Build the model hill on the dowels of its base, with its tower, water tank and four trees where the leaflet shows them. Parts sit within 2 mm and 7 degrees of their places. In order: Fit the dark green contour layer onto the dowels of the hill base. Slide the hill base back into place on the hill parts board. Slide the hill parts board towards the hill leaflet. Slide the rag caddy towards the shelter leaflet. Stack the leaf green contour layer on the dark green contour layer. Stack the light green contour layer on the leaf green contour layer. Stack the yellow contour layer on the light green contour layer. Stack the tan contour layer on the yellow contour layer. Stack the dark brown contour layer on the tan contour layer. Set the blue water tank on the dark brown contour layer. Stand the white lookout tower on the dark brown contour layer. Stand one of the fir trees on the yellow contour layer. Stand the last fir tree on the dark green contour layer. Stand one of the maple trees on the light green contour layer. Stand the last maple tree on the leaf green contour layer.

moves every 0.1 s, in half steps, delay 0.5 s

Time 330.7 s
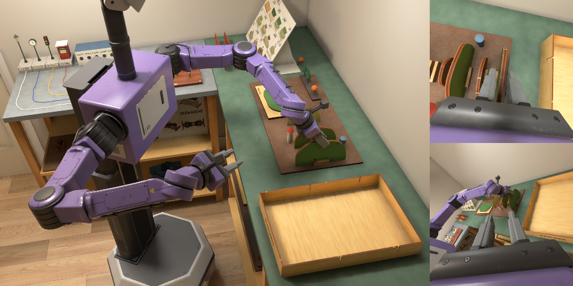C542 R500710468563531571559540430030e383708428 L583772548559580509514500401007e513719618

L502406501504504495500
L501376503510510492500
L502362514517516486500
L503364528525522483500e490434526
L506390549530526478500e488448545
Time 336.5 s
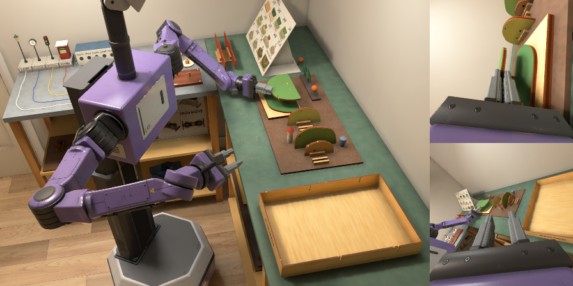C542 R500710468563531571559540430030e383708428 L544781644589499455501600500007e434725685

L500518500
L500520500500500500512
hold
hold
hold
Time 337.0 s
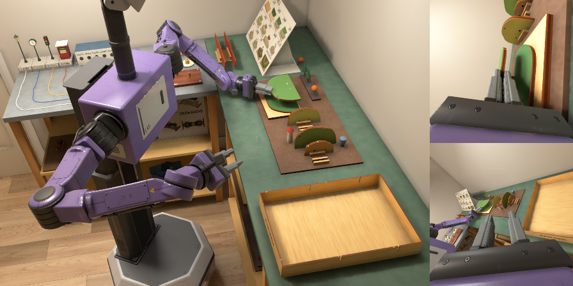C542 R500710468563531571559540430030e383708428 L544781644589499455501600500007e435726685

L500502500502500501500
L497506501504500506500
L492512503506500511500
L475514511506500511500e480486500
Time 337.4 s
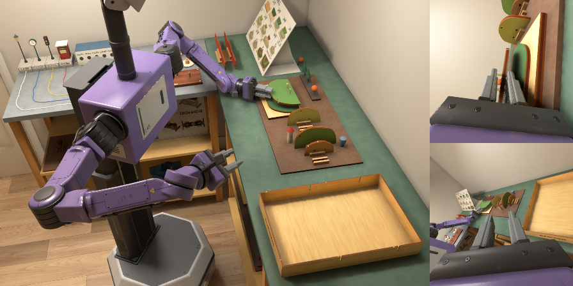C542 R500710468563531571559540430030e383708428 L544784644589499455501600500019e436727685

L461516519505500509500e470482499
L452514524e466486498
L454510523e472484498
L468508516e483490499
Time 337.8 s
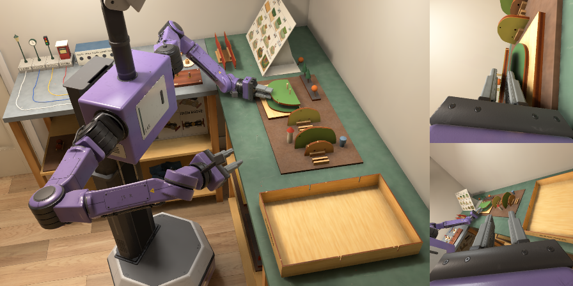C542 R500710468563531571559540430030e383708428 L544785644589502455499600502019e436726685

Le489494500
hold
hold
hold
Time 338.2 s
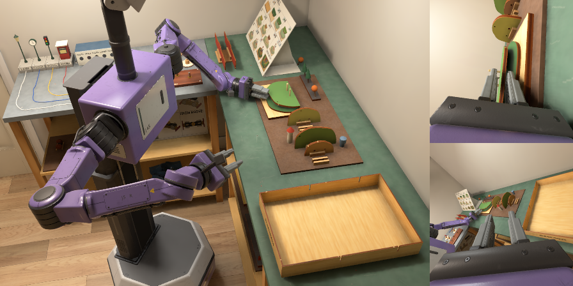C542 R500710468563530571559540430030e383708428 L538787647589506455495600504019e432724685

L504478495493494506500
L516456490487488509500
L534438474477480516500
L549432459472474518505e463528490
L554442452471474520500e465558484
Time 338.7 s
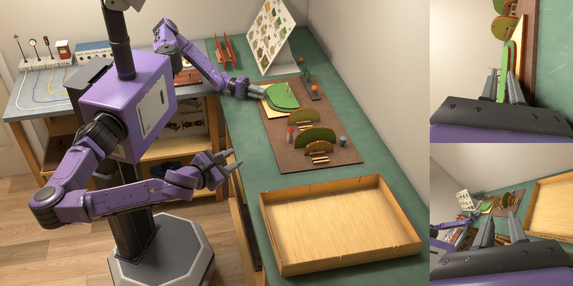C542 R500710468563531571559540430030e383708428 L536787648589506455495600504019e431723685

L554454452474476519500
L549462454477482516500e479586478
L552464449476484515500e523542497
L558460440473482516500e578486517
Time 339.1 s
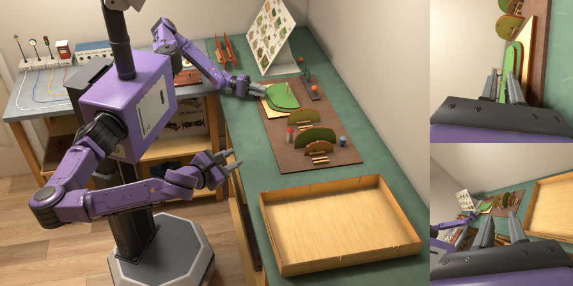C542 R500710468563531571559540430030e383708428 L539782647592508460490599497019e427722684

L568462432471476520500e627444529
L576464429469470525500
L578468425467468529500
L575470422465468530500
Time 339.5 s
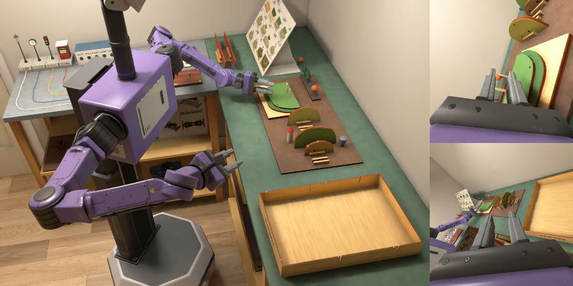C542 R500710468563531571559540430030e383708428 L547774640595512472483597482024e424734682

L568472421465466528500
L562472421465466528500
L554474419465466528500
L547478420465468528500
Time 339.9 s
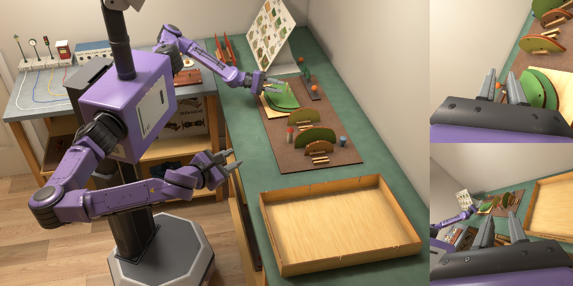C542 R500710468563531571559540430030e383708428 L558767630597516480478591465024e443726685

L539480419466468526500
L532486420466468526500
L525488419464466526500
L519494419464466526500
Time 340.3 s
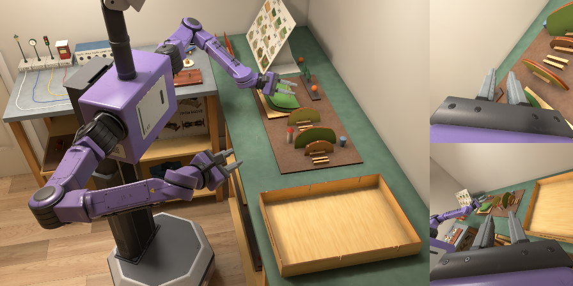C542 R500710468563531571559540430030e383708428 L568763619596528493473579445024e465721682

L513496418465466524500
L504502418465468524500
L499504419464468526500
L493508418464468526500
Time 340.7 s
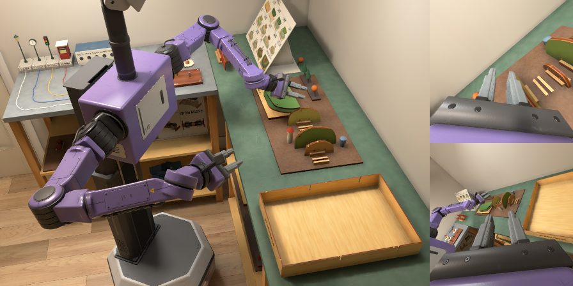C542 R500710468563531571559540430030e383708428 L574760607591540502473564428024e482715673

L492510420464468526500
L492514420466468526500e549496430
L495516423464468526500e543504434
L497520429464468526500e538506436
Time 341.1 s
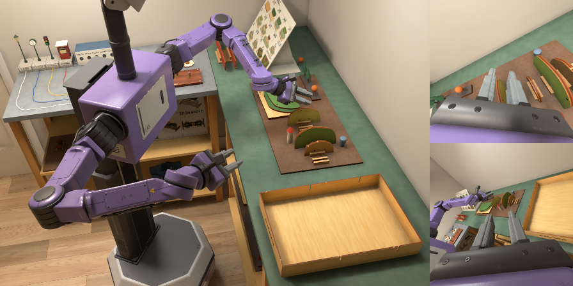C542 R500710468563531571559540430030e383708428 L577760595585553509480546414024e495710662

L500526436465468524500e533512442
L508532449467470525500e527516451
L513536462470472522500e520518461
L517538477475476517500
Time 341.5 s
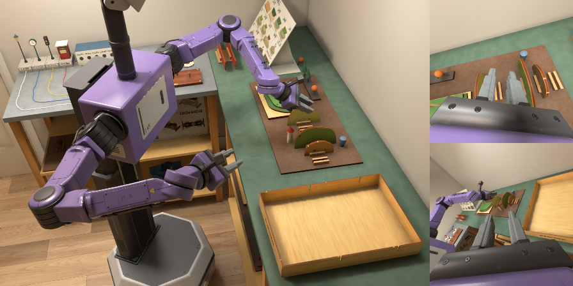C542 R500710468563531571559540430030e383708428 L576761583575565512491528404024e503708651

L515532487481482513500
L511522494488490508500
hold
hold
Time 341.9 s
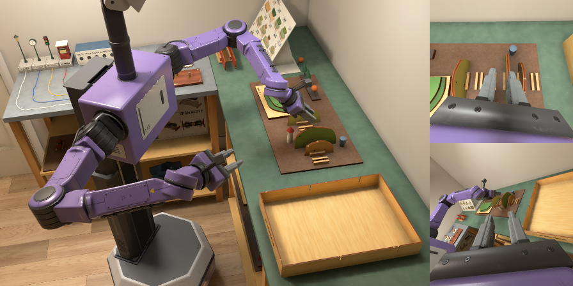C542 R500710468563531571559540430030e383707428 L576765573564576511505510401024e507710643

L500500500
hold
hold
L509514504
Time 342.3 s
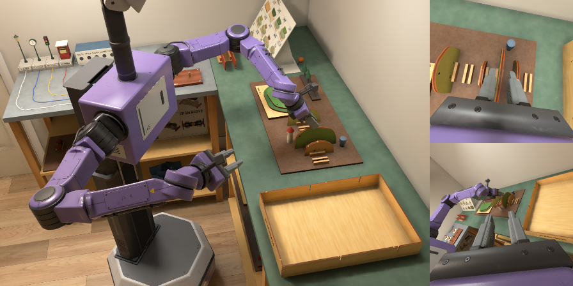C542 R500710468563531571559540430030e383708428 L578770571557581509514501401024e508713640

L517526506
L524536506
L524534506
L516524503
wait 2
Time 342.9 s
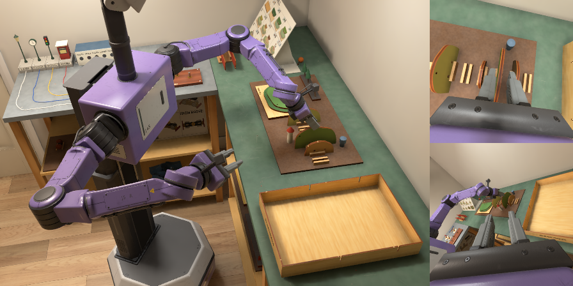C542 R500710468563531571559540430030e383708428 L579771571557582508514500401024e508713640

L500500500500500500476
hold
hold
hold
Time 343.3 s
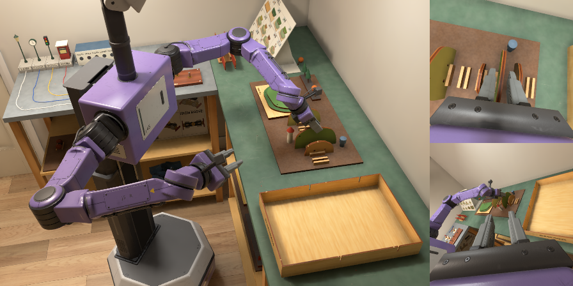C542 R500710468563531571559540430030e383708428 L582776572557582508514500401024e509715639

L500496500
L500474500
L500446500501502498500
L502406501504504495500
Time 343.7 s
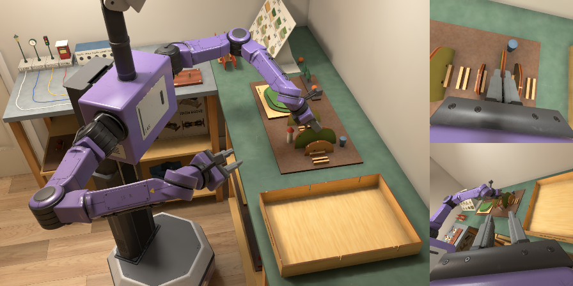C542 R500710468563531571559540430030e383708428 L582776572557582508514500401007e509715639

L501378503510510492500
L504364511519516487500
L505368524525520483500
L508394541531526479500
L510424555533528475500
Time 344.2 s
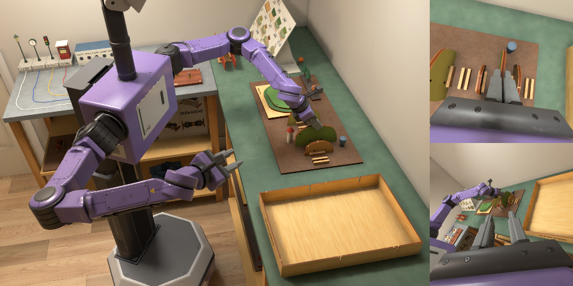C542 R500710468563531571559540430030e383708428 L582770572558581508513501401007e509713640

L512454567536530474500
L513476574536530474500
L513492578536530474500
L513500578536530473500
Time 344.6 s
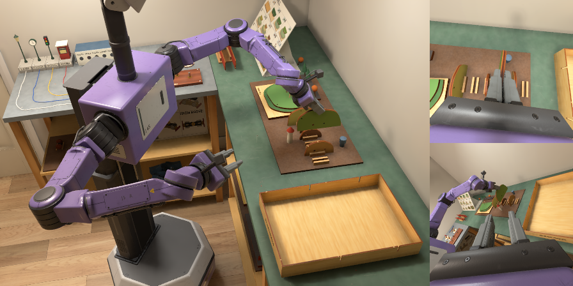C542 R500710467563530571559540430030e383708428 L583751575565575511504511401007e507704642

L510506579536532473500
L506510579536532473500
L499514581536532474500
L492518582536530474500
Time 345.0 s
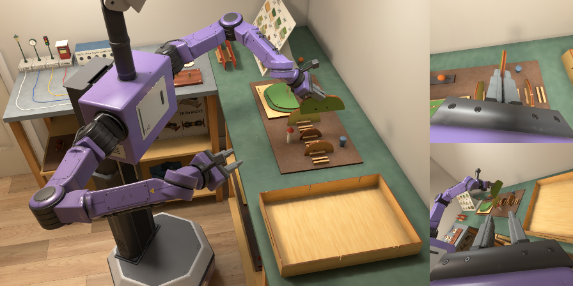C542 R500710468563530571559540430030e383708428 L585745585576564513492529405007e502703651

L485520581536530474500
L477524580536530473500
L468528580536530473500
L460530579536532473500
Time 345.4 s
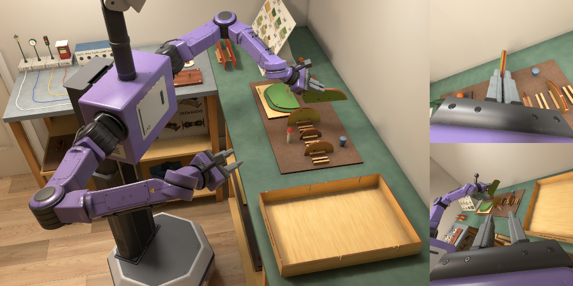C542 R500710468563530571559540430030e383708428 L586746597586550510482548414007e494707662

L449534578536532473500e386548563
L442536579536532474500
L432540579537530475500
L424542580538530473500
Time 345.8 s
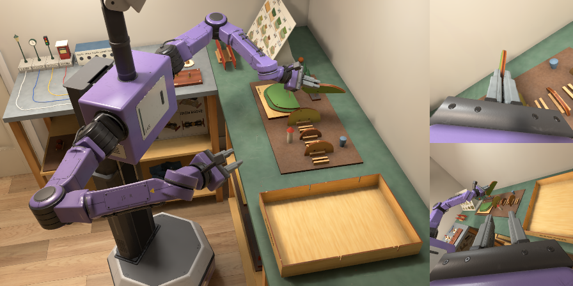C542 R500710468563530571559540430030e383708428 L584750609593536504477566428007e483714673

L418546579536530473500
L415548578536530473500
L418546570533530475500
L420544565532528477500
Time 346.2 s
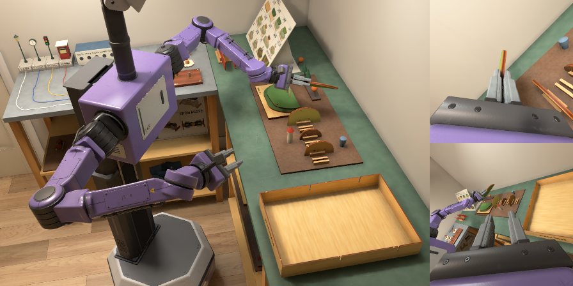C542 R500710468563531571559540430030e383708428 L576755621597524494477581446007e465721682

L431546561531522481500e371586466
L442546551527520484500e423522485
L452544538525518487500e475458506
L458538529524520487500
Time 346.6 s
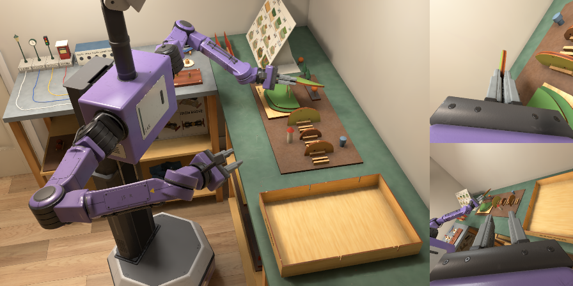C542 R500710468563531571559540430030e383708428 L564761633598512482483592465007e443728685

L462536522525524483500
L466540517526526481500
L473536512523524482500
L482532505520520485500
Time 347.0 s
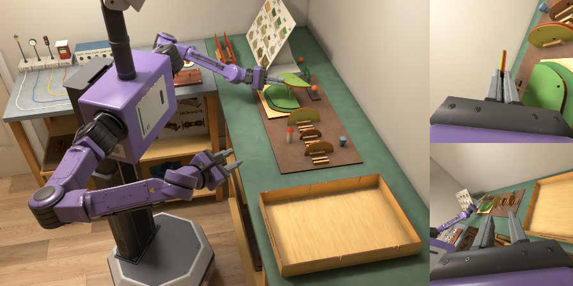C542 R500710468563530571559540430030e383708428 L555768642596506473489597480007e428735682

L491522500
hold
hold
L498500499503502499500
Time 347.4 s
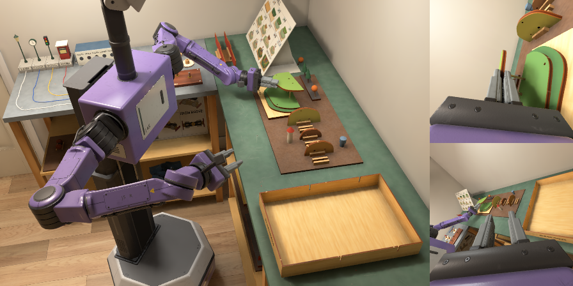C542 R500710468563530571559540430030e383708428 L549773645593502462496600494007e431726685

hold
hold
hold
L501502503
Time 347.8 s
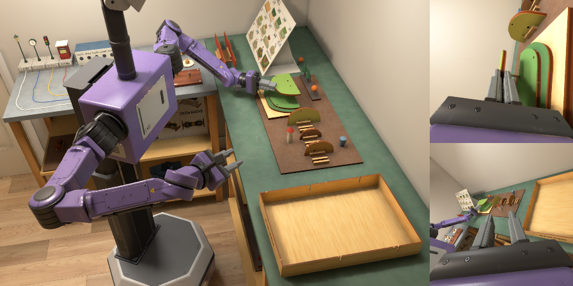C542 R500710468563531571559540430030e383708428 L548776645590500457500600499007e434725685

L501506503499500497500
L501510503
L499514502
L499514502
L500514500
